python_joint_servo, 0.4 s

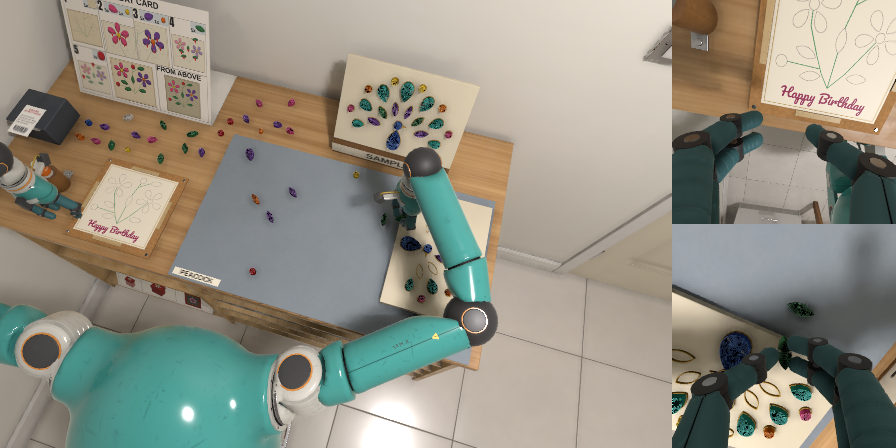R joints 111 95 -62 95 103 -100 9, 519 -401 868, 0 1 -100, 94 34 0, 8, tips 0 -13 145, 12 11 147, -12 12 147. L joints 146 114 -88 121 -68 103 -51, 393 384 912, 1 0 -100, 0 -100 0, 40, tips 0 29 145, 12 -28 147, -12 -28 147. Torso joints 278. Base. Camera 65 -296 1812, 40 5 -92, 14 -99 1
right.servo_j([1.938, 1.667, -1.083, 1.657, 1.794, -1.739, 0.155])
right.gripper.move(0.008)
right.move_thumb(0.000, -0.013, 0.145)
right.move_index(0.012, 0.011, 0.147)
right.move_middle(-0.012, 0.012, 0.147)
left.servo_j([2.542, 1.990, -1.544, 2.104, -1.185, 1.797, -0.892])
left.gripper.move(0.040)
left.move_thumb(0.000, 0.029, 0.145)
left.move_index(0.012, -0.028, 0.147)
left.move_middle(-0.012, -0.028, 0.147)
torso.move(0.278)
base.move(0.000, 0.000, 0.000)

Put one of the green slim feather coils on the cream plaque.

right.servo_j([1.840, 1.796, -1.071, 1.533, 1.801, -1.711, -0.370])
right.gripper.move(0.000)
right.move_thumb(0.000, -0.007, 0.143)
right.move_index(0.012, 0.007, 0.145)
right.move_middle(-0.012, 0.007, 0.145)
left.move_thumb(0.000, 0.030, 0.146)
